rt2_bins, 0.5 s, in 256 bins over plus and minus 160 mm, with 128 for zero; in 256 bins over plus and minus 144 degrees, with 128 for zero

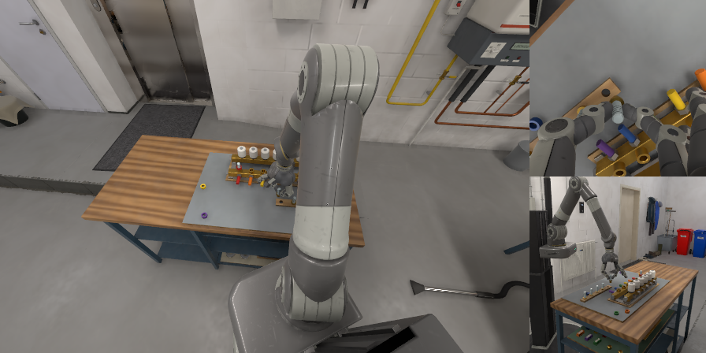R 485 -139 100, 6 2 -100, 94 34 7, 8, tips 0 -17 175, 30 101 174, 0 14 177, -30 103 173. Base. Head -22 51. Camera 10 127 861, 59 -24 -77, -38 -92 0

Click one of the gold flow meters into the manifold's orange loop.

0 232 165 147 128 128 175 255 128 128 128 128 128 128 128 128 128 128 122 130 128 128 128 128 128
